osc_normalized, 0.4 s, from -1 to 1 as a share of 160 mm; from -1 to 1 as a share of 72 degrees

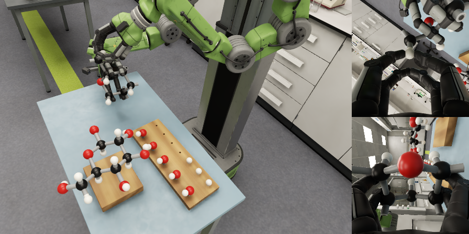R 496 -41 151, 20 98 3, 5 1 -100, 92, tips 16 -56 146, 18 52 145, -18 53 145, -18 -49 145. L 526 -61 283, 64 -38 -67, -11 82 -56, 12, tips 19 13 145, 18 -16 146, -18 -5 142, -18 5 142. Base. Camera 781 573 716, -47 -50 -73, -78 62 8

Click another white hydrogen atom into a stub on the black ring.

[0.000, 0.000, 0.000, 0.000, 0.000, 0.000, -0.22, 0.000, 0.000, 0.000, 0.000, 0.000, 0.000, 0.000, 0.000, 0.000, 0.000, 0.000, 0.000, -0.005, 0.014, 0.026, 0.000, 0.000, 0.000, 0.76, 0.003, 0.194, 0.114, 0.000, -0.275, 0.176, 0.000, -0.207, 0.148, 0.000, 0.209, 0.148, 0.000, 0.000, 0.000]
